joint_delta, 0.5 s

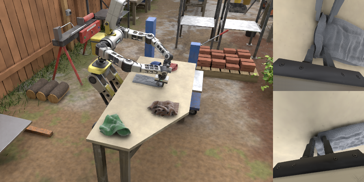R joints 81 27 -95 56 -67 74 -67, 549 -134 779, -12 39 -91, -99 -5 12, 26. L joints 86 3 -109 45 127 -63 -57, 545 -34 779, -11 -43 -90, -99 0 12, 26. Torso joints 320. Base. Camera 831 -1738 1803, -25 79 -56, 95 30 1

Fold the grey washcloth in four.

R499515497532495492511488 L503512497535491514515488 B500500500
